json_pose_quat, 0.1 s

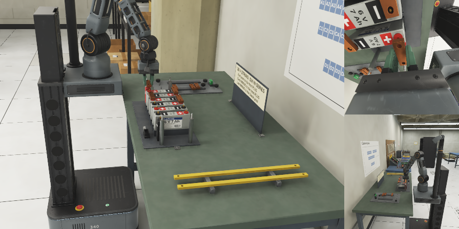R 298 -199 140, 0 0 -100, -100 1 0, 21. Base. Camera 55 -1826 739, 20 88 -42, 98 -20 4
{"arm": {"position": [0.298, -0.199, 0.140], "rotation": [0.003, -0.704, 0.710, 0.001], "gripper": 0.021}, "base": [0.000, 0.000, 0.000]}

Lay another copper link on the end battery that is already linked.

{"arm": {"position": [0.300, -0.199, 0.139], "rotation": [0.003, -0.707, 0.707, 0.001], "gripper": 0.000}}
